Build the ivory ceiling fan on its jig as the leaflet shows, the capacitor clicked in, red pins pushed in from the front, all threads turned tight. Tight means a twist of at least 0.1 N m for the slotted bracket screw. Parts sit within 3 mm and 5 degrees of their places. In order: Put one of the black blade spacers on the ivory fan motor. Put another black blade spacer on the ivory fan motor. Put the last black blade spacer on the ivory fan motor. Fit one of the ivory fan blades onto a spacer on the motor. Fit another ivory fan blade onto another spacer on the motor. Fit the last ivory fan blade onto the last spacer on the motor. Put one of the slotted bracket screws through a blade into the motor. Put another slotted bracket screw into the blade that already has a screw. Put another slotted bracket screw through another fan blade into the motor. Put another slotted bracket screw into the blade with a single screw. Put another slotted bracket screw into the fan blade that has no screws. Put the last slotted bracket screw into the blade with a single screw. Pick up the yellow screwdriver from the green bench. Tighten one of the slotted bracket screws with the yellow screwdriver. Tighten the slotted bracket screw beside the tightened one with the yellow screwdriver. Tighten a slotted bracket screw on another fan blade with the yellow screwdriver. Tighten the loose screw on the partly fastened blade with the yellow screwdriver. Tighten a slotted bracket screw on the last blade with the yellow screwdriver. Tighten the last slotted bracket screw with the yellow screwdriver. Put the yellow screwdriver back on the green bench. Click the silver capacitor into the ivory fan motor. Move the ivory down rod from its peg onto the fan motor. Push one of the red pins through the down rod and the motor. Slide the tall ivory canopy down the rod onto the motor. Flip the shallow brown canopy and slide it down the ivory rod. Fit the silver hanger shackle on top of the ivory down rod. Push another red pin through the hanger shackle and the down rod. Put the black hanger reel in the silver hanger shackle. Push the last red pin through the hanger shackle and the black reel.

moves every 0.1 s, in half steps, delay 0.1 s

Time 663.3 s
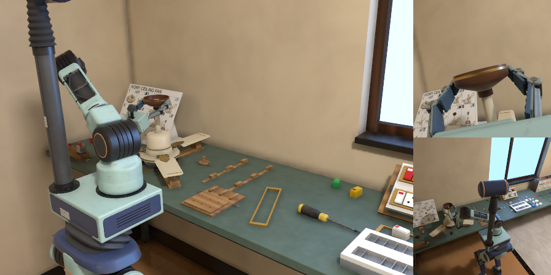C518 R444603682549464579585500448110e384553593

R500572500
R500566500500500500500
R500554500
R500538500
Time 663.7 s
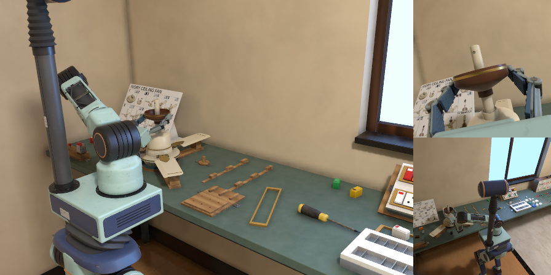C518 R444618682549463579585500447110e383566599

R503522499
R502508501
hold
R500500500
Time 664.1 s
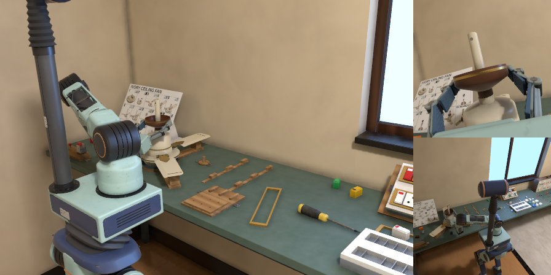C518 R444623682549464579585500447110e383569600

hold
R500500500500500500518
hold
hold
hold
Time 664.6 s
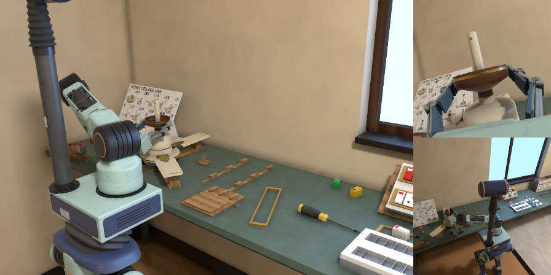C518 R444623682549464579585500447123e383569600

R498498499
R492486487
R483472472e483470475
R477464461
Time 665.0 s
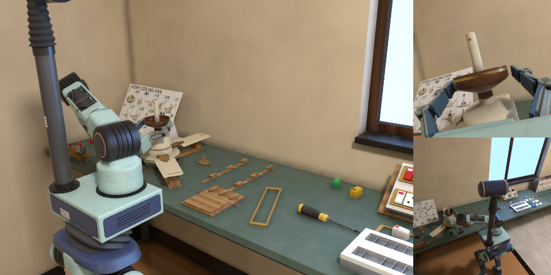C518 R443621680549464579585500447129e381565597

R474460459
R475460462
R471462467497498501460
R449470493479488503460
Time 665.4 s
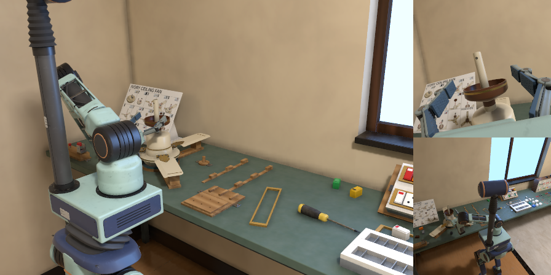C518 R438612671549465580585500448128e379554589

R425480523461476505460
R408494545452468504500
R399510560448464502500
R392520566450462501500e549428458
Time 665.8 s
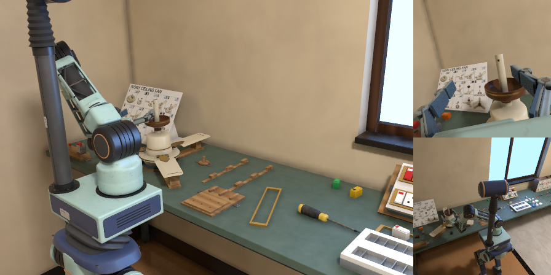C518 R421609677533491594593490466128e387533577

R389524564451460499460
R390530559453458495460
R389534557451456494460
R391540550451456494460
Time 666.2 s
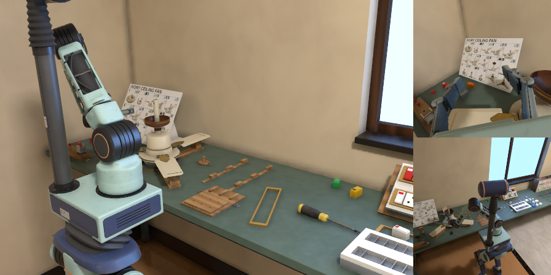C518 R396615691505526596598481500082e396524573

R388544547454454494473
R389552542454454494500
R393556535454454494500
R408554528458458494500
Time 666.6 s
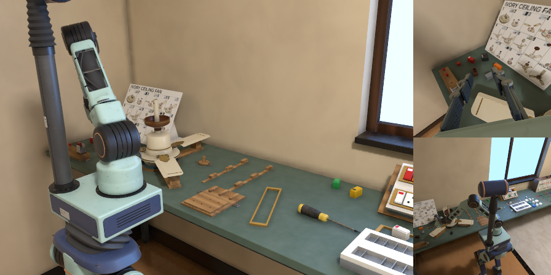C518 R371625700477558578590482539048e407526585

R420550524464460496500
R426554518466462497500
R436558513465462499500
R457558508471470500500
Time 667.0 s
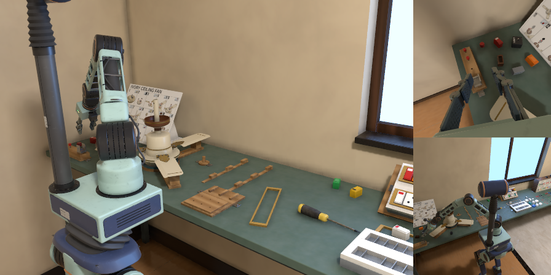C518 R353637704462578550574492567048e422544605

R485548505486486503500
R496534499
hold
hold
